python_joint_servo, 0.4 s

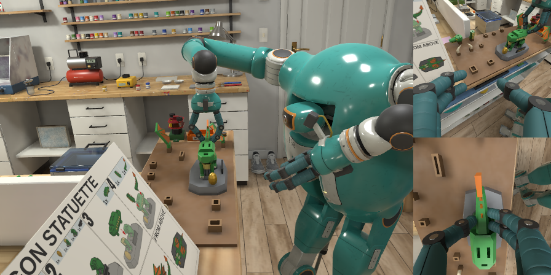R joints 94 80 -68 133 -79 87 104, 347 -212 998, 2 0 -100, -87 49 -2, 15, tips 0 -17 145, 12 15 146, -12 16 146. L joints 15 83 9 133 -70 49 -111, 387 194 1060, 37 -75 -55, -89 -46 3, 47, tips 0 32 145, 12 -32 147, -12 -32 147. Torso joints 466. Base. Camera 776 667 1372, -41 -84 -36, -89 45 -5
right.servo_j([1.637, 1.388, -1.186, 2.314, -1.381, 1.522, 1.810])
right.gripper.move(0.015)
right.move_thumb(0.000, -0.017, 0.145)
right.move_index(0.012, 0.015, 0.146)
right.move_middle(-0.012, 0.016, 0.146)
left.servo_j([0.254, 1.446, 0.150, 2.314, -1.215, 0.848, -1.935])
left.gripper.move(0.047)
left.move_thumb(0.000, 0.032, 0.145)
left.move_index(0.012, -0.032, 0.147)
left.move_middle(-0.012, -0.032, 0.147)
torso.move(0.466)
base.move(0.000, 0.000, 0.000)

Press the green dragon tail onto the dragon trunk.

right.servo_j([1.678, 1.402, -1.159, 2.297, -1.324, 1.556, 1.791])
right.gripper.move(0.027)
right.move_thumb(0.000, -0.023, 0.145)
right.move_index(0.012, 0.023, 0.146)
right.move_middle(-0.012, 0.024, 0.147)
left.servo_j([0.793, 1.434, -0.272, 2.355, -1.527, 1.037, -1.462])
left.gripper.move(0.048)
left.move_thumb(0.000, 0.033, 0.146)
torso.move(0.465)
